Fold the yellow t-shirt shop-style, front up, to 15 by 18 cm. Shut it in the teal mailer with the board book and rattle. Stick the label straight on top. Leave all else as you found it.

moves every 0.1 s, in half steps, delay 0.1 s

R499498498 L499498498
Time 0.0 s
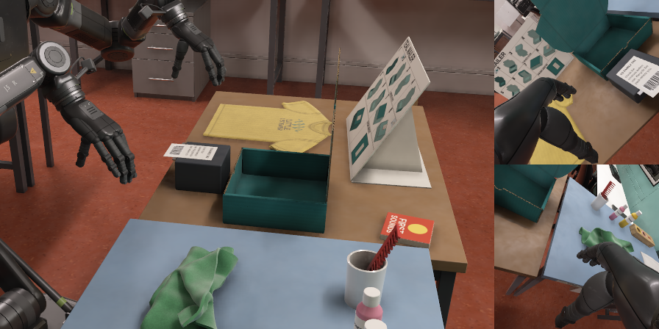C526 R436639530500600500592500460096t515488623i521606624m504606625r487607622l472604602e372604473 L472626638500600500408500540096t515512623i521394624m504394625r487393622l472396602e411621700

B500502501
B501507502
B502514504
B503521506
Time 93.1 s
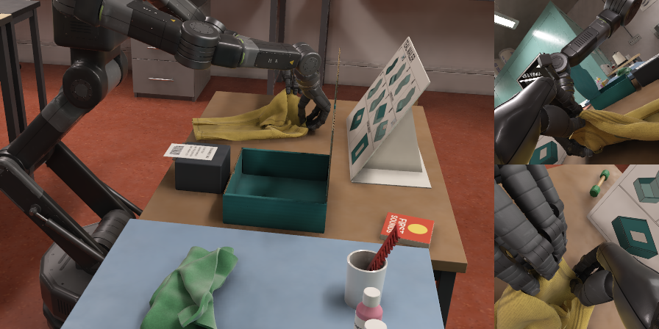C526 R546670679464592515589530534000t515544621i520554624m504554623r487554622l472555609e472603630 L536651690501560420499580560000t514461625i522450626m503451626r488453621l473451610e472634780

R491498502502506499500t502506498i500493498m500499500r500497500l500498500
R490496500502504499500t501502500i500495499l500497500
R490496500502504499500t501500501i500497500m500500501
R490496500502506499500t501498501
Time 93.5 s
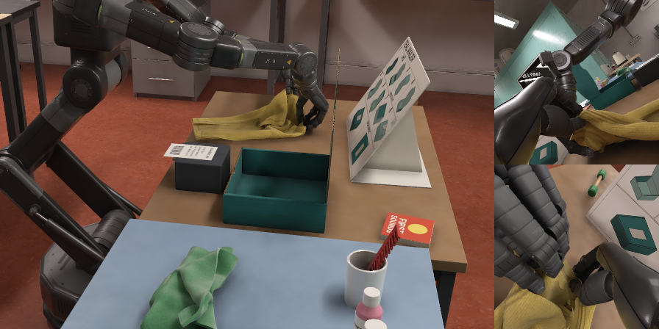C526 R545670679465592517591529531000t515543622i521554625m504554624r487551622l472554609e471603627 L536651690501560420499580560000t514461625i522450626m503451626r488453621l473451610e472634780

R491498502502504499500r500499500l501499500
R494498499502502499500t501498501r500498500
Rt500498501i500499500
Rl500499500
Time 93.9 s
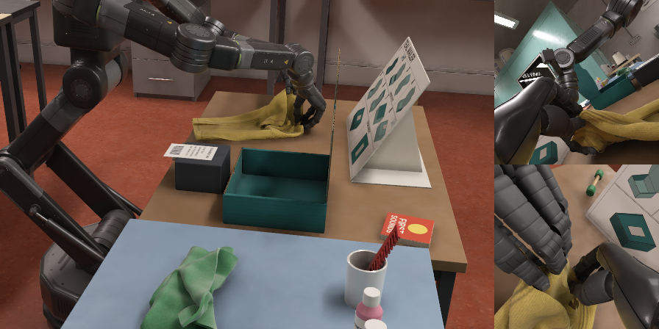C526 R543670679466592519592528529000t515540623i521553625m504554625r487550622l473552609e470604624 L536651690501560420499580560000t514461625i522450626m503451626r488453621l473451610e472634780

Rt500499500
hold
hold
Rt501501500i500499499
Rt501505499i499497499m500499500
Rt501509497i499495498m500498499
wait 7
Lt502487496i498506498m501503498r499498500l499498500
Lt501498498i499496500m501494499r499489501l498491501
Lt501510499i499485501m501484500r499483501l498483501
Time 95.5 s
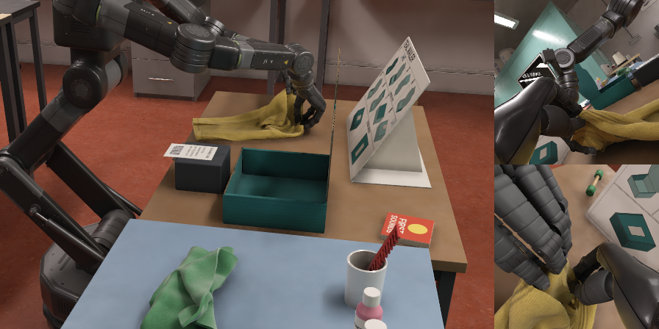C526 R543670679466592519592528529000t515541623i521553625m504552624r487549622l472551609e470604624 L536651690501560420499580560000t514461625i522449626m503450626r487453621l472450610e472634780

Lt501515500i500485500m500482500r500483500l499480500
Lt501516500i500483500m500486500r501490499l501486499
Lt500509500i500490499r501492499
Lt500503499i500495499
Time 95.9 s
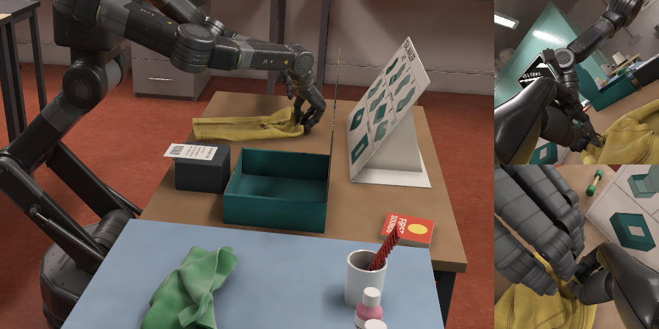C526 R543670679466592519592528529000t515541623i521553625m504552624r487549622l472551609e470604624 L536651690501560420499580560027t515475625i521433626m504432625r487435621l471430610e472634780

Lm500499500
Ll501499500
hold
hold
Lt500500501
Li500501500
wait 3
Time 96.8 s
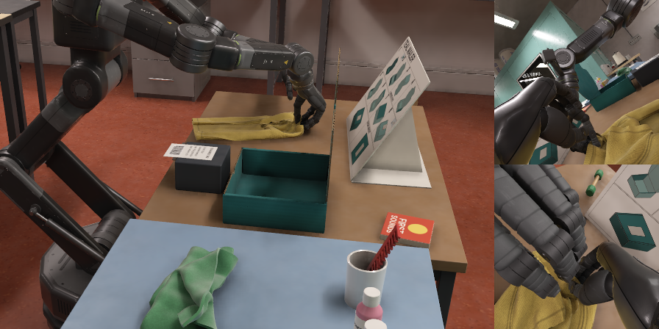C526 R543670679466592519592528529000t515541623i521553625m504552624r487549622l472551609e470604624 L536651690501560420499580560030t515476625i521431625m504431625r488431621l473428610e472634780

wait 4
L499486508
L499476521503500500500
L499464534504500499500
L498460545507500499500
L499460552511498501500
